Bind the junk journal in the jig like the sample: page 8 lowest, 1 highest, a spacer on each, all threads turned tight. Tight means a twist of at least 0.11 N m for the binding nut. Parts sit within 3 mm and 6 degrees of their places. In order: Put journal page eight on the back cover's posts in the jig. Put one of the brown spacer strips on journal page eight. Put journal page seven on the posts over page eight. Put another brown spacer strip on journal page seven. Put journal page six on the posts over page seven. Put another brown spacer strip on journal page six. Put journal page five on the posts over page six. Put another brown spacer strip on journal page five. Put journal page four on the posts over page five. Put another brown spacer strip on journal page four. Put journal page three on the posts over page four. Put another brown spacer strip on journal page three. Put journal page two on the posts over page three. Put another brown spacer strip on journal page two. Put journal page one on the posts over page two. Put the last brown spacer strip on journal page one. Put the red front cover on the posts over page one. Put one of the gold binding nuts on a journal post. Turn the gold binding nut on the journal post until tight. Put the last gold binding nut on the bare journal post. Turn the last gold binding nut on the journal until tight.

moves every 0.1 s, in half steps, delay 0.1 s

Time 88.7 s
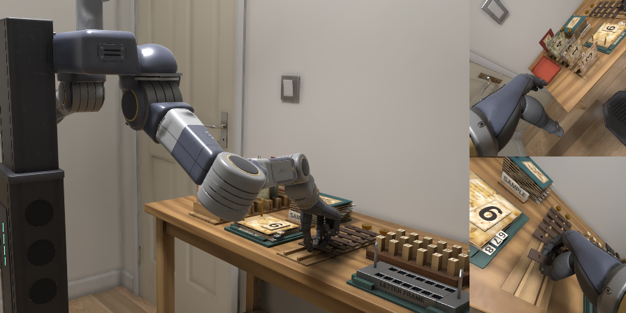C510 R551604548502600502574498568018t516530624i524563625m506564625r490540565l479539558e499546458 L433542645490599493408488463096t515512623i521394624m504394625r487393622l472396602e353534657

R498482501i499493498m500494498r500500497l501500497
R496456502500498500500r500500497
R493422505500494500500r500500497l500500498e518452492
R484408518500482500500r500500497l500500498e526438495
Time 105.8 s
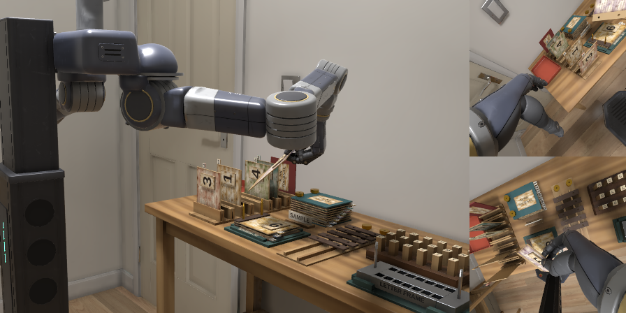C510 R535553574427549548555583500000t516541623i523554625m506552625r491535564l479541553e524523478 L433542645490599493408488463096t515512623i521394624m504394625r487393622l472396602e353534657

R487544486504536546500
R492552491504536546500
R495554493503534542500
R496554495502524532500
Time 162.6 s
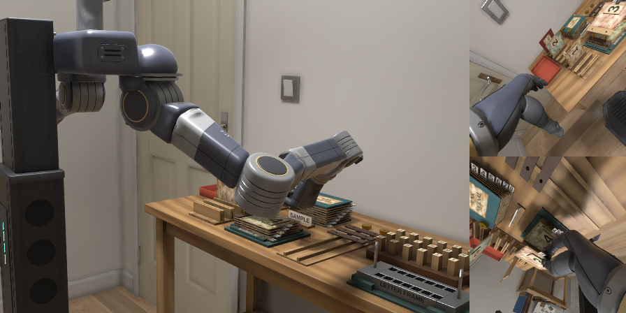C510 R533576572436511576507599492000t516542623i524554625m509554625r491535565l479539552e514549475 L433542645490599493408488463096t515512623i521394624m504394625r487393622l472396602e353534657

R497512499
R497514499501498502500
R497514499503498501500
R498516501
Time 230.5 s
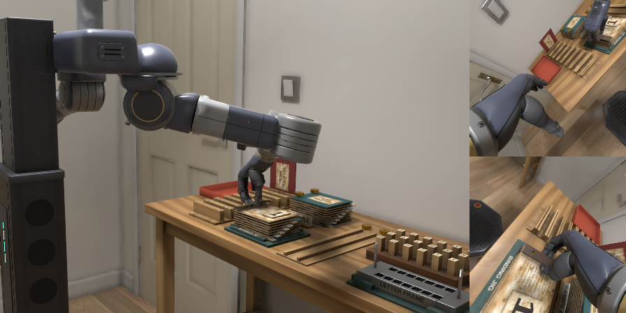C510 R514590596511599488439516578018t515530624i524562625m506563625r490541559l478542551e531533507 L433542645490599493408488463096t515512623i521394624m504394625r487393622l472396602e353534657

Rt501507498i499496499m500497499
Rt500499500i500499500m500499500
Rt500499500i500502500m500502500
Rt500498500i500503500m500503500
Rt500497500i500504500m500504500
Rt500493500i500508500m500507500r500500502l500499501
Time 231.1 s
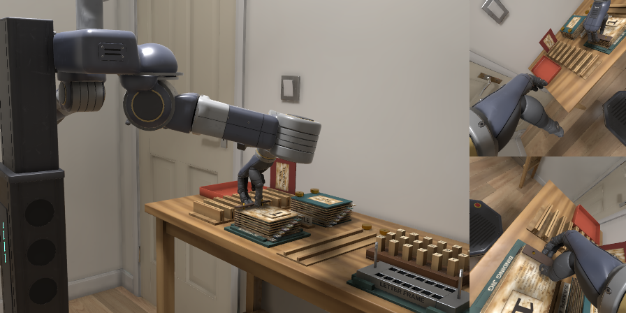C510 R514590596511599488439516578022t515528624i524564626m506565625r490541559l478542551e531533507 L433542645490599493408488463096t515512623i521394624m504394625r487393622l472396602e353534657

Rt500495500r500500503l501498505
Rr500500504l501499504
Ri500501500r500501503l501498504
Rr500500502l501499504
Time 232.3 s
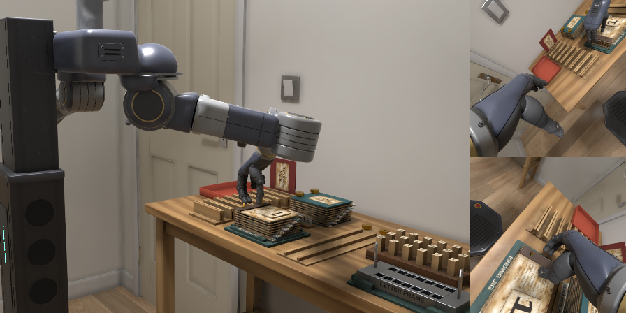C510 R514588596511599488439516578035t515522624i524572626m506572625r490540566l478539559e531532507 L433542645490599493408488463096t515512623i521394624m504394625r487393622l472396602e353534657

R502402504500504500500e508444509
R504398514500512500500e506446515
R511418532503524501500e505452526
R522452556504538500500
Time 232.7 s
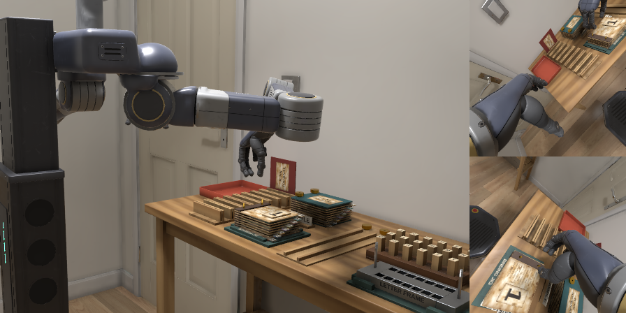C510 R515567599511599488444516582035t515522624i524572626m506572625r490540566l478539559e532521508 L433542645490599493408488463096t515512623i521394624m504394625r487393622l472396602e353534657

R528480571506546500500
R532492576506550500500
R533500577506554500500
R531500578506554500500e493476555
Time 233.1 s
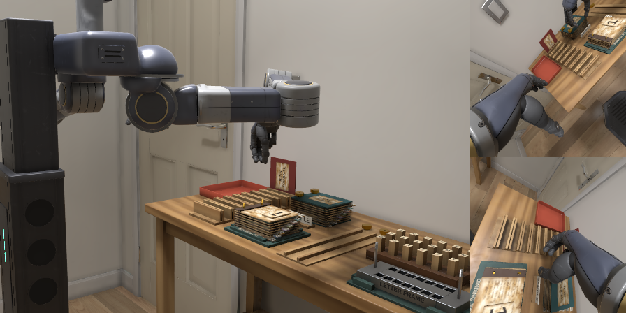C510 R522563617505599489482512598035t515522624i524572626m506572625r490540566l478539559e532515521 L433542645490599493408488463096t515512623i521394624m504394625r487393622l472396602e353534658

R530500576508554499500
R532500576507554497500
R533500577507552497500
R533500577508552499500
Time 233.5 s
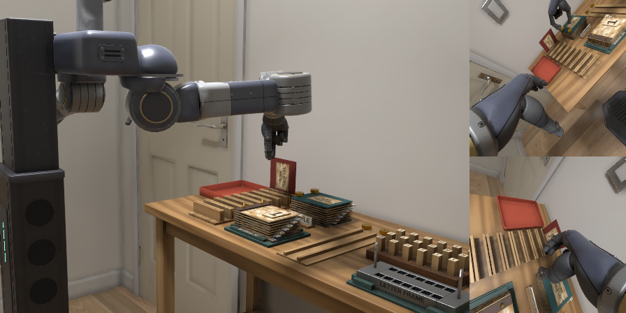C510 R528563633502600492517508598035t515522624i524572626m506572625r490540566l478539559e530511531 L433542645490599493408488463096t515512623i521394624m504394625r487393622l472396602e353534658

R530502576508554499500e468486579
R530502576506554500500
R532500576506552498500
R531500574506552498500
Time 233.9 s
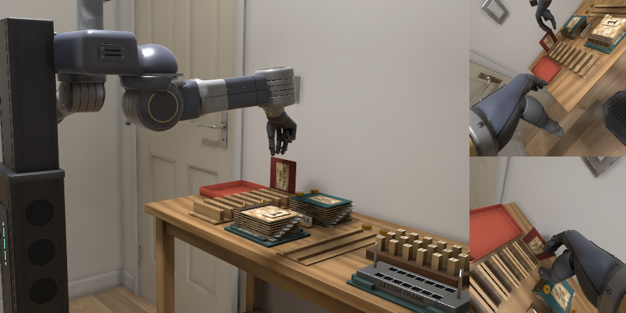C510 R535563651499600496555504584035t515522624i524572626m506572625r490540566l478539559e523509549 L433542645490599493408488463096t515512623i521394624m504394625r487393622l472396602e353534657

R526500561506544498500
R516500539506530498500
R510500518503516497500
R504498505
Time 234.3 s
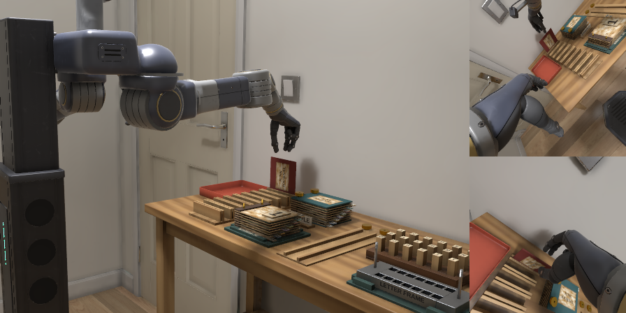C510 R540562663500600500577500564035t515522624i524572626m506572625r490540566l478539559e509511567 L433542645490599493408488463096t515512623i521394624m504394625r487393622l472396602e353534657

R501498497500502500500
hold
hold
hold
hold
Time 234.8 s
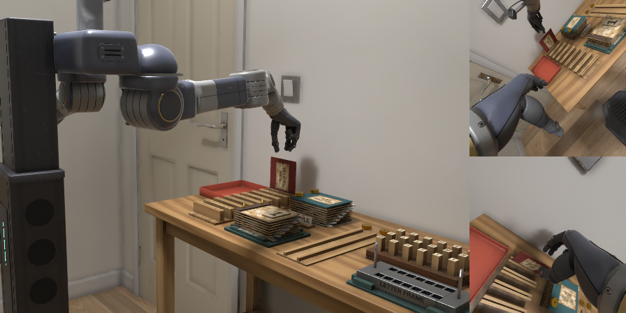C510 R540562664500600500577500564035t515522624i524572626m506572625r490540566l478539559e508511568 L433542645490599493408488463096t515512623i521394624m504394625r487393622l472396602e353534657

R500498494
hold
hold
hold
R500508496t500504500i500495500m500496500
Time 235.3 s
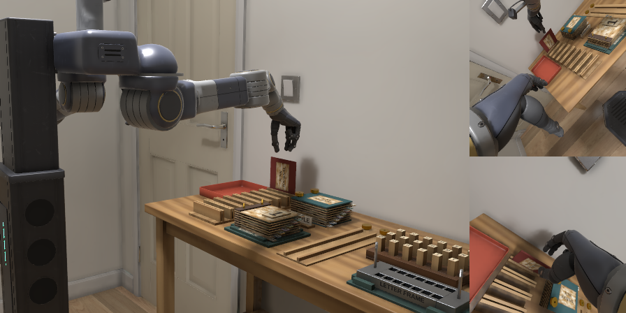C510 R540562663500600500577500564035t515522624i524572626m506572625r490540566l478539559e509511567 L433542645490599493408488463096t515512623i521394624m504394625r487393622l472396602e353534657

R500520496t500510500i500494500m500490500
R500538496i500494500m500495500
R498550496t500504500i500494500m500495500
R499542498t500499500i500498500m500499500e494516502
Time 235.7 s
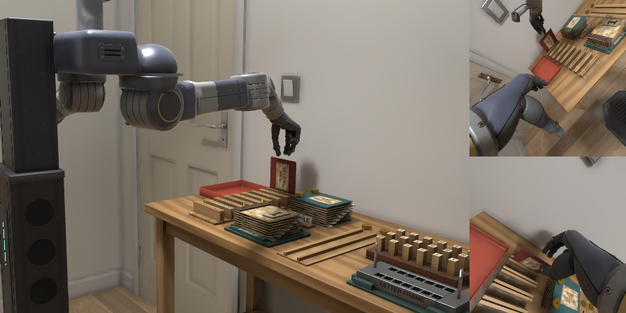C510 R540567663500600500577500564021t515530624i524566626m506565625r490540566l478539559e509513567 L433542645490599493408488463096t515512623i521394624m504394625r487393622l472396602e353534657

R498524496t500504499i500497499m500496499r500500499l500500499
R498508496t500502500i500498500m500498500r500500501l501500500
Rt500502499i500497499m500498499r500500501
Rt500506498i499495499m500497499r500500498l500501498
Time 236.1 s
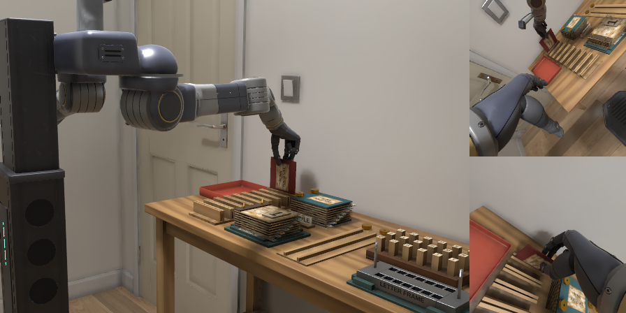C510 R540574663500600500577500564014t515533624i524562625m506561625r490540565l479539559e509516568 L433542645490599493408488463096t515512623i521394624m504394625r487393622l472396602e353534658

Rt500501500i500499500m500499500r501500500l500501500
Rt500499501i500499501m500499501r500500501l500500501
Rt500500502i500497501m500497501
Rt500502501i500495500m500496500
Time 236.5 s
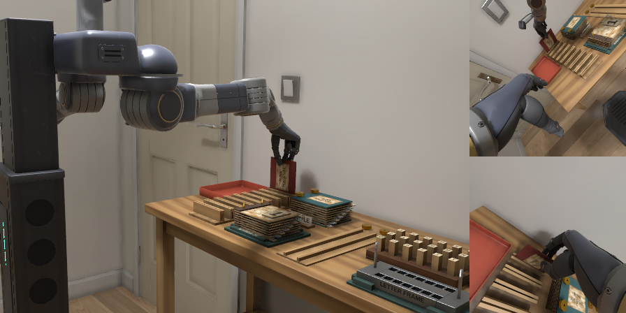C510 R540574663500600500577500564011t515534624i524560625m506560625r490540566l479539559e509516568 L433542645490599493408488463096t515512623i521394624m504394625r487393622l472396602e353534658

Rt500504500i500494500m500495500
Rt500506500m500495500
Ri500500499m500501500
Rt500505500i500500499m500501499
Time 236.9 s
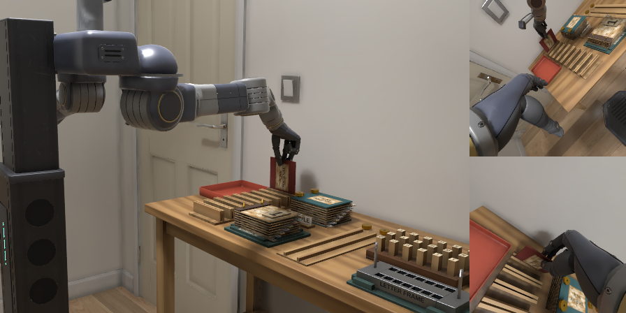C510 R540574663500600500577500564003t515538625i524555626m506555626r490540566l479539560e509516568 L433542645490599493408488463096t515512623i521394624m504394625r487393622l472396602e353534658

Rt501510496i498491497m499493497r500500499l500500499
Rt502520491i497485495m499486494r500500497l500500497
Rt503528485i496481492m499483491l501500497
Rm499485492r500500497
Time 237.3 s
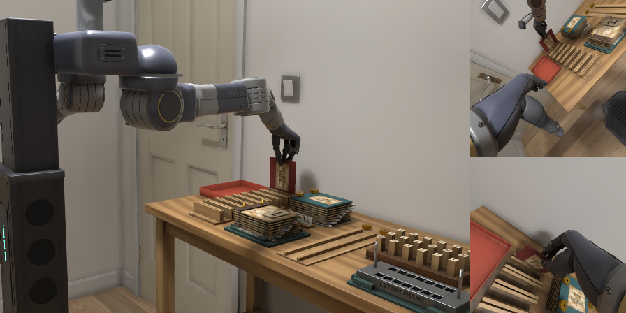C510 R540574663500600500577500564000t515540624i524554626m506554625r490540565l478539558e509516568 L433542645490599493408488463096t515512623i521394624m504394625r487393622l472396602e353534658

Rr500496500l501501498
Ri493489496r500496500
Rr500497501
Rt503530485r500497502
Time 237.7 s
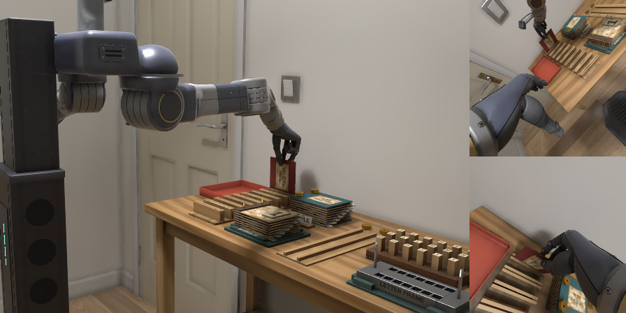C510 R540574663500600500577500563000t516539624i527552625m501552624r490537564l479540556e509516568 L433542645490599493408488463096t515512623i521394624m504394625r487393622l472396602e353534658

Rm504486492
Rm504487493r500498502
hold
hold
